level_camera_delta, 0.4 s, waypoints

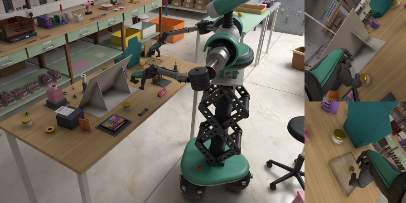R 9 965 2238, 1 100 0, -100 1 0, 21, tips 16 22 106, 17 72 108, 6 43 74, -10 40 67, -21 39 60. L -104 853 1537, -32 95 7, 66 27 -70, 32, tips 16 -15 108, 15 -80 109, 6 -44 74, -10 -40 66, -22 -39 59. Base. Camera 1004, 0 53 85, 100 0 0

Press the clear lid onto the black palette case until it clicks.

R499513500500500500501t500500500i500500500m500500500r500501500l500500500 L500499500500500500501t500500500i500500500m500500500r500500500l500500500
